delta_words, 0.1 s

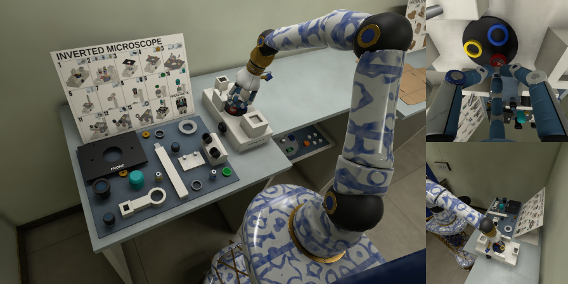R 171 639 698, -21 98 -2, -4 -3 -100, 12, tips 0 -14 146, 12 7 146, -13 8 147. Base. Camera 754, 11 78 62, 99 -14 0

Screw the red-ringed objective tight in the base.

R left 1 down 5 tipnear 5 cw 22 tipright 1 close 1t500500501i500500501m501500500 B500500500
